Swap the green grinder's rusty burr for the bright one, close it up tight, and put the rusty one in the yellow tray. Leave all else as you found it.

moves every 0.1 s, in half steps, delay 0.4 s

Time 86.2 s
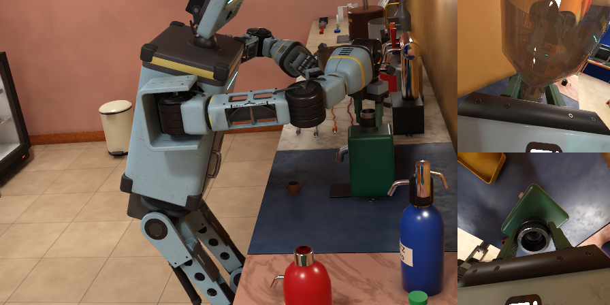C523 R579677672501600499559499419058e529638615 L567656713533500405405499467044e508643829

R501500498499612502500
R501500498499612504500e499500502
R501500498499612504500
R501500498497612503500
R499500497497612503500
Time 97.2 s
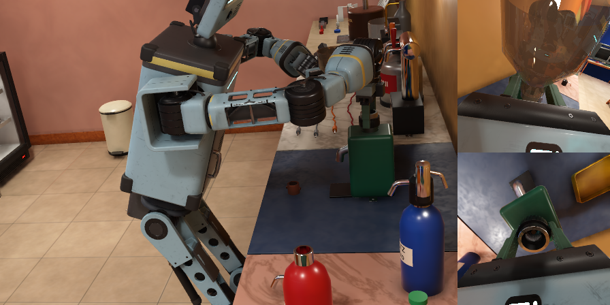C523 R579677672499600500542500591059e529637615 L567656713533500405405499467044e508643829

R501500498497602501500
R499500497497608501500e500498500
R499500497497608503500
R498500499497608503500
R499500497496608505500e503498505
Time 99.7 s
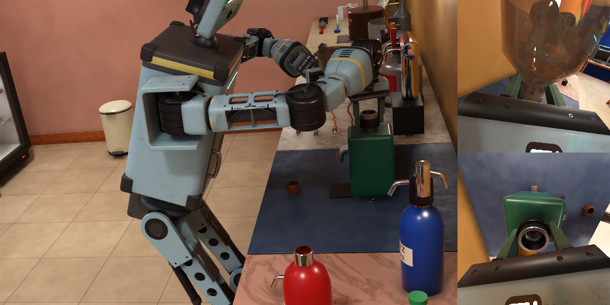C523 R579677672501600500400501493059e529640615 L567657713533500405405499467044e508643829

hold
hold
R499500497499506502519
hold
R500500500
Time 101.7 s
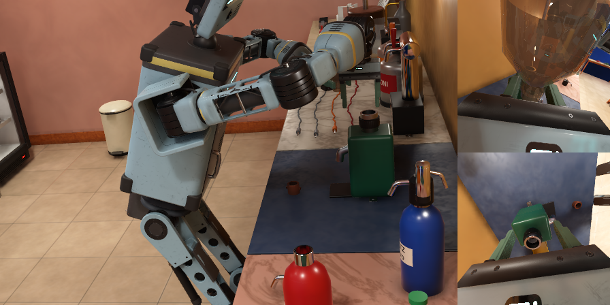C523 R569657655500600500402500521078e522619599 L569657707532502405405499468044e512644827

R458488422500494500500 L530506411508500502500
R466490437499496502500 L530508417508498502500
R475494454499496502500 L527510427
R486498477 L520512443502500501500
L515512461
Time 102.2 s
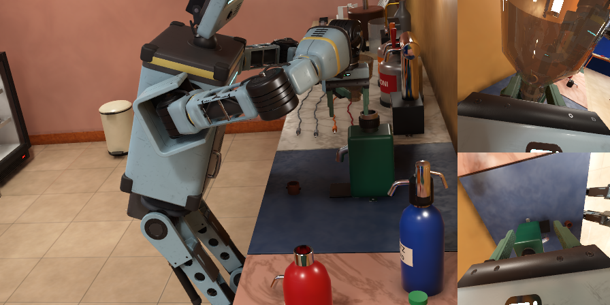C523 R557654632500600500401500514078e507617578 L577659683532510406405499468044e531652810

R500498500500500500500 L509508478
hold
hold
hold
hold
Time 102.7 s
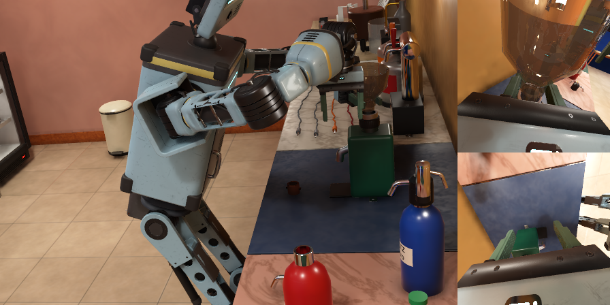C523 R552653624499600500401499511078e500618570 L583662667532513406405499468044e542656793

hold
L500504500501500498500
L499508502
L499508502
L500506500
L501502496
L504504495
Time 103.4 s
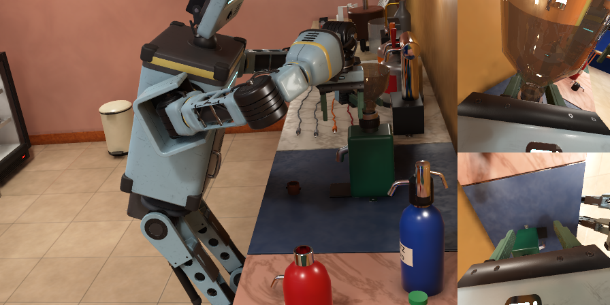C523 R552653623499600500401499512078e500618570 L583662667532513406405500468044e542657792

R500502500 L503504497498500499500
L502506501496500499500
L502506501492500498500
L501504503489500496500
L501506503487500496500
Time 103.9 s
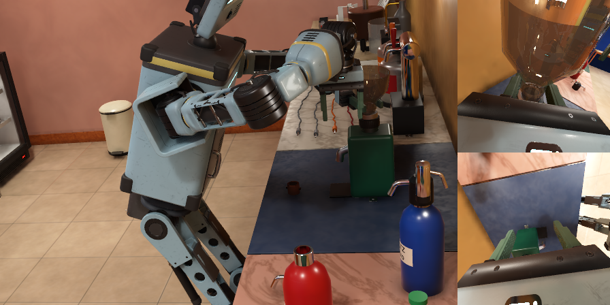C523 R552653624499600500401499512078e500618570 L583664666532513406405500468044e542658791

L499506502487500496500
L501506503490498497500
L501506503
hold
L500502500
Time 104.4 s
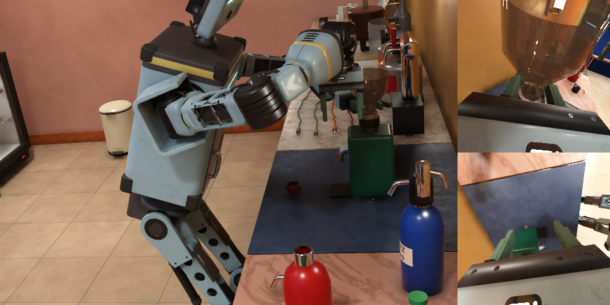C523 R552653624499600500401499512078e500618570 L583665667532505405405500468044e540666791

hold
hold
L500502500500500500522
hold
hold
L510502503
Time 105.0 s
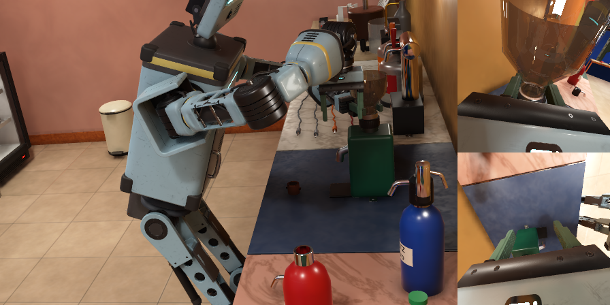C523 R552653624499600500401499512078e500618570 L583666667533500406406500467044e538671791

L499500508
L488498530
L478498556
L473498578
L461500582504502501500
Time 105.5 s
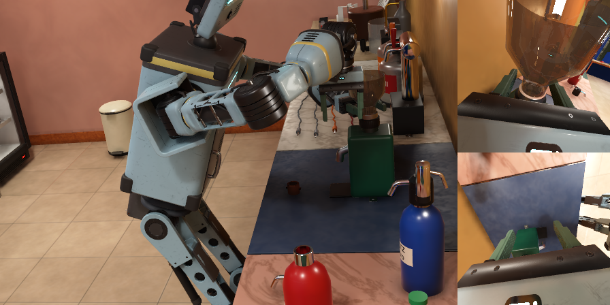C523 R552653624499600500401499512078e500618570 L583667667533500406406500467066e538671791

L442504570515502505500
L423506543530500512500
L409514509545500516500
L405528489557500518500
L409550484569502522500e556430457
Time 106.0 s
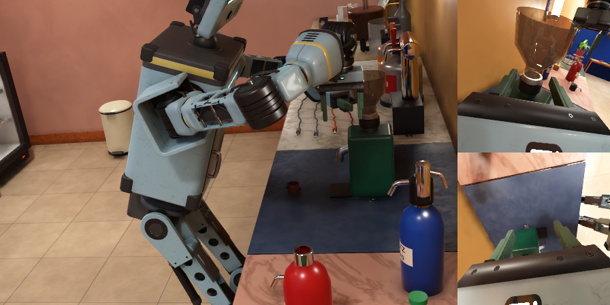C523 R552653624499600500401499512078e500618570 L577667683533502406406500467066e530666806

L418570489574502524500e569434428
L430584497576502524500e572448405
L439594502574500524500e567462389
R500500500 L444598505574500524500
L446592506572500523490
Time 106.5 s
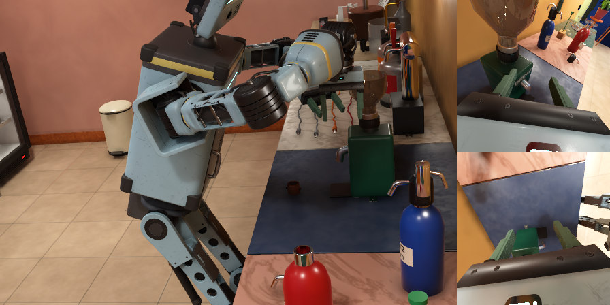C523 R552653624499600500401499512078e500618570 L554673686529546416406500467066e533650809

L446590504569500522500
L447586502557500518500
L449582501544500514500e511526399
L454572498529500509500e503530425
L466554495513500504500e499528456
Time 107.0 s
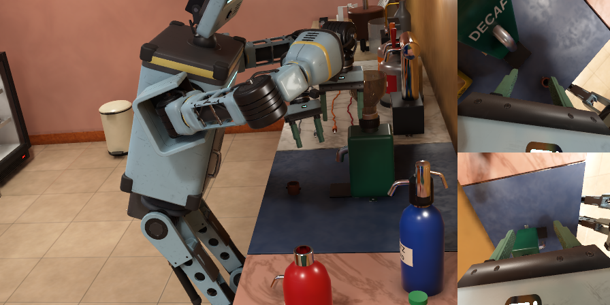C523 R552653624499600500401499512078e500618570 L536697685512593466405500467056e549641779

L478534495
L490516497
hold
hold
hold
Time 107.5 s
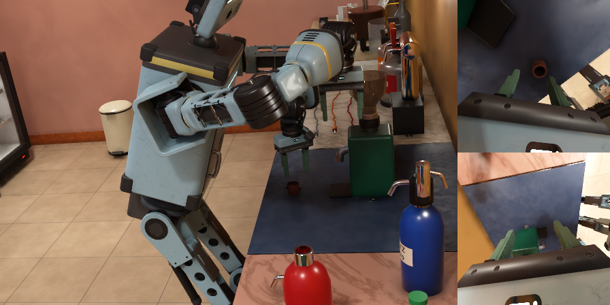C523 R552653624499600500401499512078e500618570 L524718685500600501405500467056e552647754

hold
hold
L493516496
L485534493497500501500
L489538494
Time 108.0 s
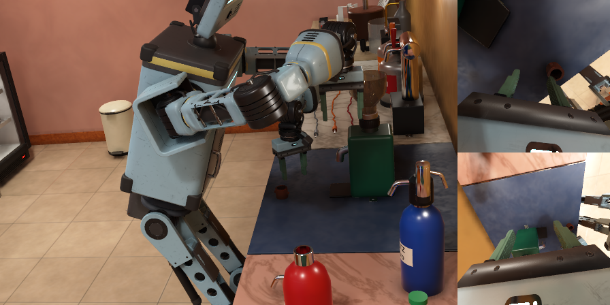C523 R552653624499600500401499512078e500618570 L522720684500600500405500467056e552648753

L496532499
L500520500
hold
hold
L500500500500500500460
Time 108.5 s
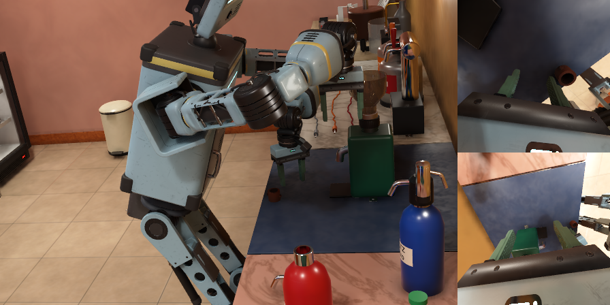C523 R552653624499600500401499512078e500618570 L520725683500600499406499467056e552653752

L500500500500500500460
L500500500500500500460
L500500500500500500465
hold
hold
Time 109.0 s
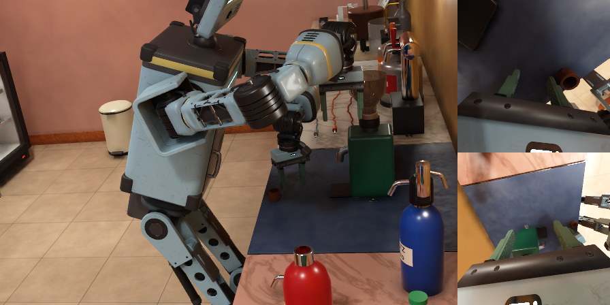C523 R552653624499600500401499512078e500618570 L520728683500600499406499467049e551654752

hold
hold
L500478500500500500540
L496458499502500501540
L484454491503500499540
